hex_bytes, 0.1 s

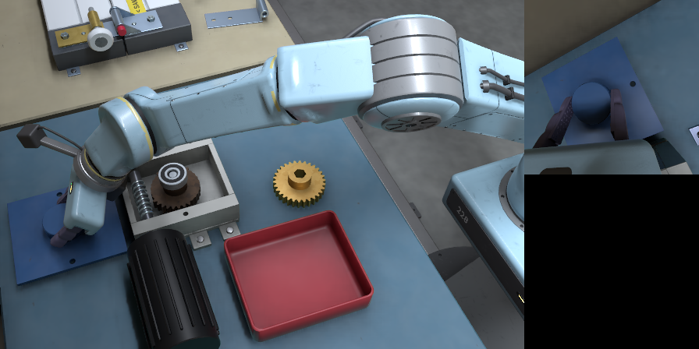R -275 669 475, -65 76 -6, -9 0 100, 53. Camera 698, 0 78 62, 100 0 0

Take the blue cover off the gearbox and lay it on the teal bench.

8008008008008008000E6
